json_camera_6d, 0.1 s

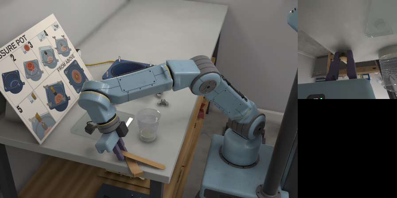R -78 157 1060, 37 84 39, 31 -51 80, 17. Camera 732, 3 -84 -55
{"arm": {"position": [-0.078, 0.157, 1.060], "rotation": [-0.877, 0.173, 0.447, 0.309, -0.511, 0.802], "gripper": 0.017}}

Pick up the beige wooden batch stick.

{"arm": {"position": [-0.077, 0.138, 1.049], "rotation": [-0.885, 0.175, 0.430, 0.292, -0.510, 0.809], "gripper": 0.000}}
